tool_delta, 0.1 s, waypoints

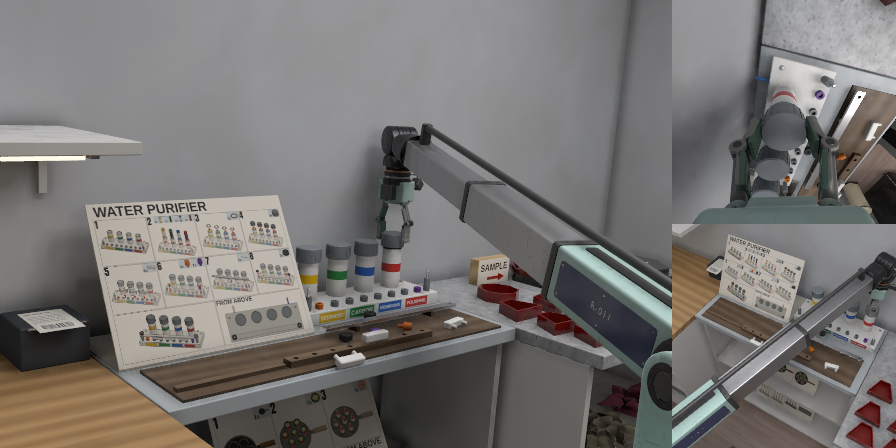R 157 341 1841, 0 100 0, 81 0 -58, 54. Base. Camera 495, 1 17 99, 100 -6 0

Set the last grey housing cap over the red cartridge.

R500499507500501501490 B499500500
